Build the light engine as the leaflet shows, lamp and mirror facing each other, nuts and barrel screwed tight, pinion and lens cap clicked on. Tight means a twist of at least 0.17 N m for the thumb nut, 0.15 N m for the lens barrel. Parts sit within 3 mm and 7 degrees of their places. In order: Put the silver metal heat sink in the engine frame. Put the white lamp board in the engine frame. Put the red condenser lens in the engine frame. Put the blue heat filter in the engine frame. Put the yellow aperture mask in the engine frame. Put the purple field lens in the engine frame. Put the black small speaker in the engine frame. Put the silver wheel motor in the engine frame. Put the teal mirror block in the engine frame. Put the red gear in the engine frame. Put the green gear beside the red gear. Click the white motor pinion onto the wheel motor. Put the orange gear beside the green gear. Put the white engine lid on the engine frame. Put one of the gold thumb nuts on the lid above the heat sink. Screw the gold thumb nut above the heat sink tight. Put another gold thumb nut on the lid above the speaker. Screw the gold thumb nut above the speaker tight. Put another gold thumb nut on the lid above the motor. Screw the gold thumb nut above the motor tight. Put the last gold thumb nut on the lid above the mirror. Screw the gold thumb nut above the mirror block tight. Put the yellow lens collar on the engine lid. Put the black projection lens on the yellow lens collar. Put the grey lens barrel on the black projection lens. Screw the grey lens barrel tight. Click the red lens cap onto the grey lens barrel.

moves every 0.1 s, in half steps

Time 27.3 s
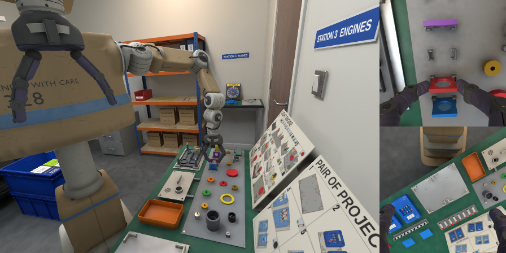C520 R448515329500600500576500565126t500426646i500574647e398445306 L528618442500600500596500471031t500524645i500477646e514500467

L495472503
L488462511
L475464526
L460472547
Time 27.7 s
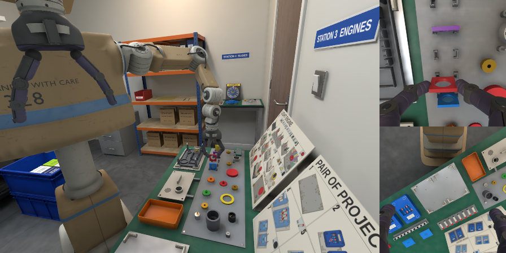C520 R448515329500600500576500565126t500426646i500574647e398445306 L526612444501600500596500471030t500524645i500477646e511495471

L445484566
L432492581e469462531
L432496581e470470527
L438500571e476482519
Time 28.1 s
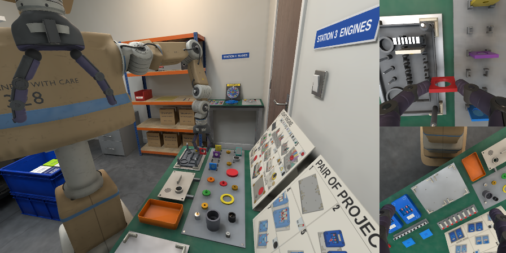C520 R448515329500600500576500565126t500426646i500574647e398444306 L514610459500600500596500471030t500524645i500477646e505487477

L450506557e492490506
L466512537e500506500
L481512523e505510497
hold
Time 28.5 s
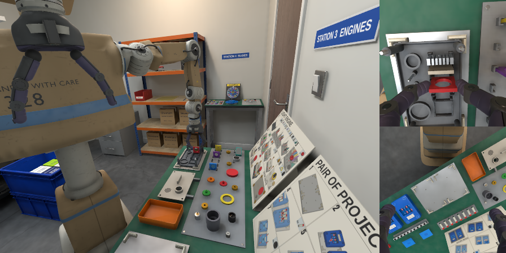C520 R448516329500600500576500565126t500426646i500574647e398445306 L506613468500600500596500471030t500524645i500477646e504487478

L496498502
hold
hold
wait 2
L499500502
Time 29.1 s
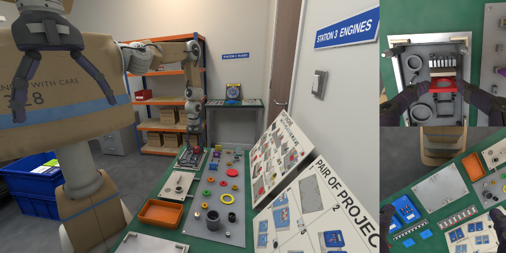C520 R448515329500600500576500565126t500426646i500574647e398445306 L506613468500600500596500471030t500524645i500477646e504487478

L499502502
L497506500
L498508499
L498508499
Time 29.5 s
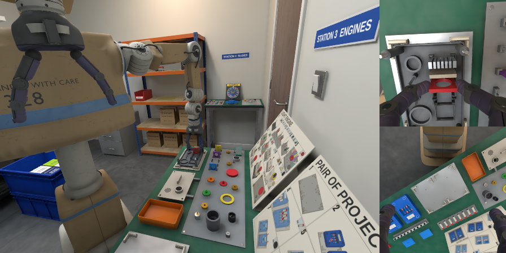C520 R448515329500600500576500565126t500426646i500574647e398445306 L506615469500600500596500471030t500524645i500477646e505488477

L497508500
L497508500
L497508500
hold
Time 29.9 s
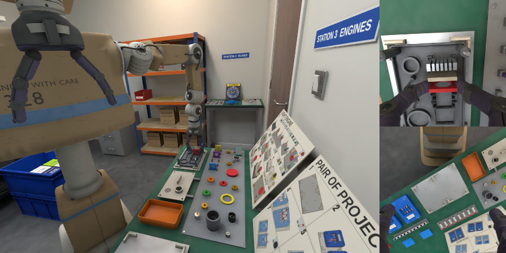C520 R448515329500600500576500565126t500426646i500574647e398445306 L506617468500600500596500471030t500524645i500477646e506491476

hold
hold
hold
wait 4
L498498499t500492498i500512497
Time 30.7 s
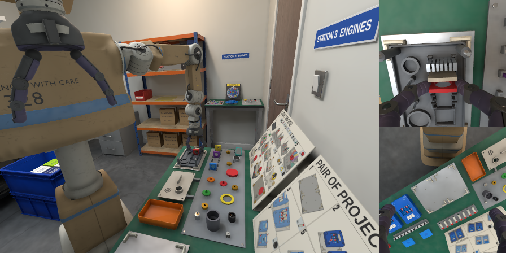C520 R448516329500600500576500565126t500426646i500574647e398445306 L506617468500600500596500471030t500524645i500477646e506491476

Lt500498500i500503500
Lt500502500i500499500
Lt500504500i500497500
Lt500506500i500494500
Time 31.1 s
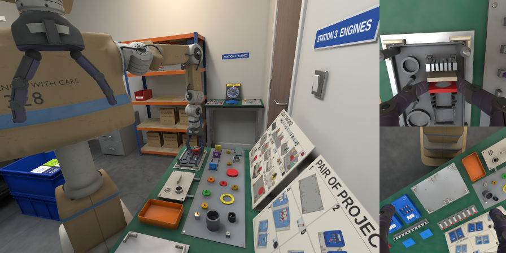C520 R448516329500600500576500565126t500426646i500574647e398445306 L506617468500600500596500471036t500528646i500474647e506491476

Lt500505500i500493500
Li500495500
Li500496500
Li500496500
hold
L496492502
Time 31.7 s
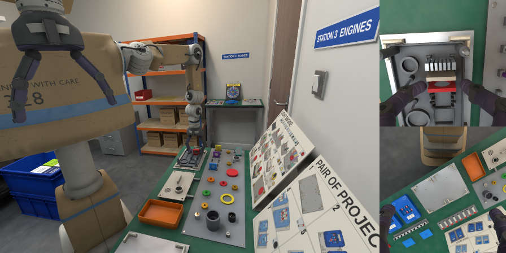C520 R448515329500600500576500565126t500426646i500574647e398445306 L506617468500600500596500471045t500532646i500470646e506491476

L496474502
L501460496
L510458479i500501500
L519466456
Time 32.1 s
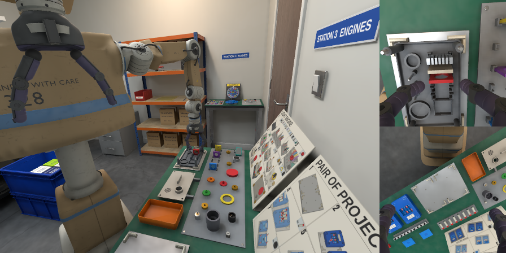C520 R448515329500600500576500565126t500426646i500574647e398445306 L507611467500600500596500471047t500532646i500468646e503485478

L534480429
L546492411
L548496402
L547496404
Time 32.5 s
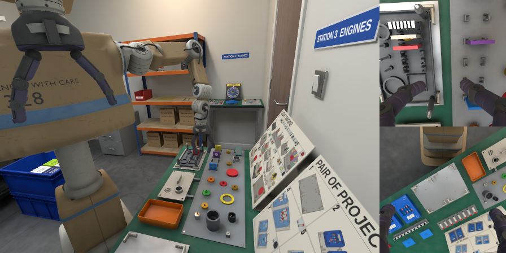C520 R448516329500600500576500565126t500426646i500574647e398445306 L516609450500600500596500471046t500532646i500469646e507489475

L544498407
L540502418
L525512445
L513516469
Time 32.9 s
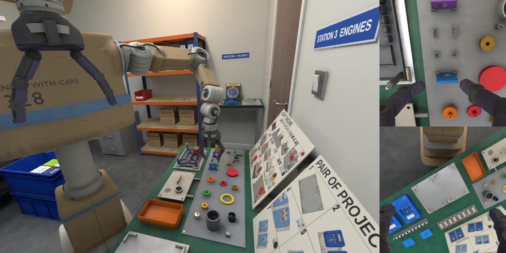C520 R448516329500600500576500565126t500426646i500574647e398445306 L525610433500600500596500471046t500532646i500469646e514498468

L503510490
hold
L497498500
hold
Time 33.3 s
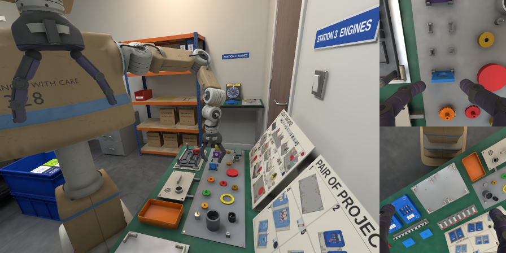C520 R448515329500600500576500565126t500426646i500574647e398444306 L525612432500600500596500471046t500532646i500469646e515500466

L497500500
L497512500
L497524500
L497528500
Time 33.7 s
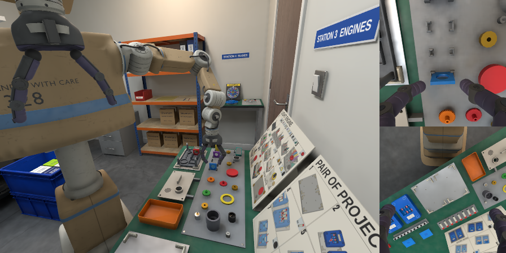C520 R448515329500600500576500565126t500426646i500574647e398445306 L525615432500600500596500471046t500532646i500469646e515501465

L496524502
L497512500
hold
hold
Lt500498500i500502500
